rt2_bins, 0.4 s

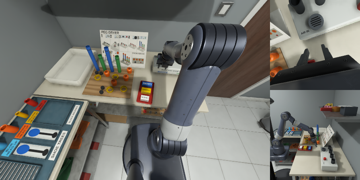R 576 -63 130, 34 -7 -94, -19 -98 0, 45. Base. Head 0 56. Camera 12 153 643, 56 0 -83, 0 -100 0

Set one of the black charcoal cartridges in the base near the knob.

0 108 201 125 128 128 160 150 128 128 128 128 128
